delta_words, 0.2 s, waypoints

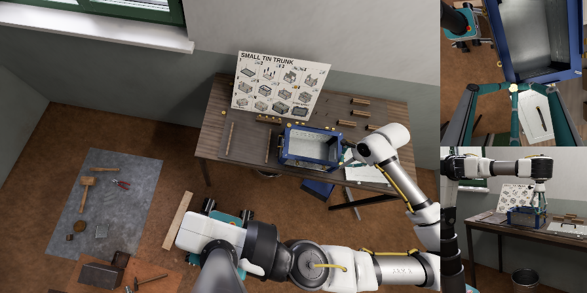R 527 917 271, 0 100 0, 81 0 58, 14, tips 0 -13 198, 8 11 198, -9 9 198. Base. Camera 1052, -1 93 36, 100 1 0

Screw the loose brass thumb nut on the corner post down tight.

R right 0 ccw 3 open 3t500520492i477485489m520474486 B500501500
